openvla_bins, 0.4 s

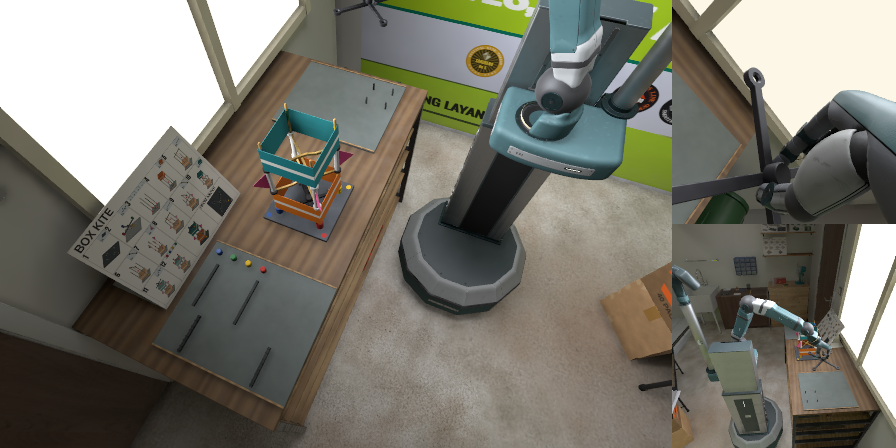R 94 -646 1127, 13 28 95, -91 -35 22, 6, tips 15 30 124, 15 61 126, 6 41 64. Base. Camera 1076, -3 -48 -88

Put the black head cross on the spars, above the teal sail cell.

128 128 128 128 128 128 0 128 128 128 128 128 128 128 128 128 154 128 128
